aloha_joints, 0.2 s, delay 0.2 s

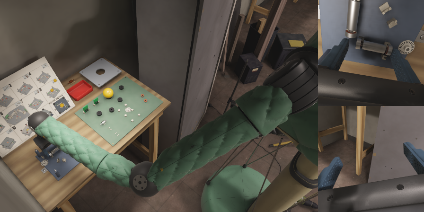R joints -44 21 -20 101 164 -29 -7, 243 -120 693, 80 58 -14, 59 -73 34, 110. L joints 25 50 -11 64 50 -90 -8, 736 798 903, 0 -1 -100, -8 100 -1, 76. Torso joints 891. Base. Camera -17 894 1983, 44 -45 -78, -69 -72 3
[0.442, 0.877, -0.193, 1.114, 0.873, -1.572, -0.148, 0.69, -0.769, 0.360, -0.344, 1.766, 2.861, -0.514, -0.123, 1.00, 0.891, 0.000, 0.000, 0.000]

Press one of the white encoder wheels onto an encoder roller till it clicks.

[0.465, 0.917, -0.208, 1.101, 0.909, -1.586, -0.324, 0.32, -0.769, 0.360, -0.344, 1.766, 2.861, -0.513, -0.123, 1.00, 0.891, 0.000, 0.000, 0.000]
